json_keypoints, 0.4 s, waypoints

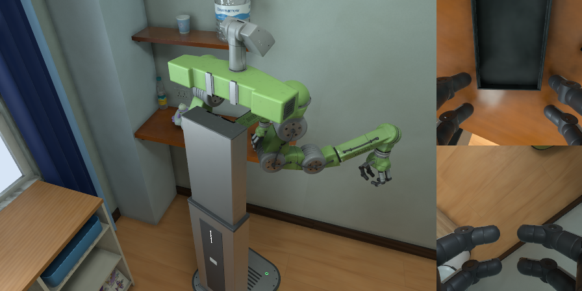R 371 -479 1084, 0 0 -100, 33 94 0, 15, tips 18 -16 130, 18 15 130, -18 15 130, -18 -15 131. L 432 135 941, -1 0 -100, 77 -64 0, 79, tips 18 48 147, 18 -47 147, -18 -47 147, -18 47 146. Base. Camera -809 -676 2093, 58 54 -61, 66 -75 -4
{"right": {"points": [371.0, -478.9, 1204.5, 365.1, -495.6, 1084.5, 376.5, -462.7, 1084.4], "thumb": [18.4, -15.6, 130.4], "index": [18.4, 15.2, 130.3], "middle": [-18.4, 15.1, 130.5], "ring": [-18.4, -15.5, 130.6]}, "left": {"points": [432.5, 135.6, 1061.4, 469.7, 103.6, 941.2, 393.8, 166.9, 941.5], "thumb": [18.4, 47.6, 146.7], "index": [18.4, -47.2, 146.6], "middle": [-18.4, -47.3, 146.5], "ring": [-18.4, 47.3, 146.5]}, "base": [0.0, 0.0, 0.000]}

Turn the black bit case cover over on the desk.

{"right": {"points": [370.9, -478.9, 1204.5, 365.0, -495.7, 1084.5, 376.4, -462.8, 1084.4], "thumb": [18.4, -15.0, 130.0], "index": [18.4, 14.9, 130.0], "middle": [-18.4, 14.9, 130.2], "ring": [-18.4, -15.7, 130.8]}, "left": {"points": [432.1, 135.8, 1053.9, 469.8, 103.5, 933.9, 393.5, 167.1, 933.9], "thumb": [18.4, 47.8, 146.7], "index": [18.4, -46.6, 146.5], "middle": [-18.4, -47.1, 146.5], "ring": [-18.4, 47.1, 146.5]}, "base": [0.1, -0.2, 0.000]}
